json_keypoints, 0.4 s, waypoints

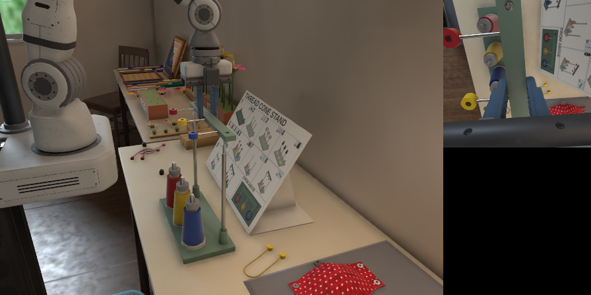R 391 -136 307, 0 -1 -100, 100 3 0, 23. Base. Camera 156 -894 576, 31 86 -41, 94 -34 1
{"arm": {"points": [390.5, -134.7, 427.4, 369.1, -136.6, 307.4, 412.1, -135.3, 307.4]}, "base": [0.0, 0.0, 0.000]}

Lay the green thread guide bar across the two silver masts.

{"arm": {"points": [387.8, -131.9, 419.3, 370.8, -133.6, 299.3, 404.5, -132.6, 299.3]}, "base": [0.1, 0.0, 0.000]}
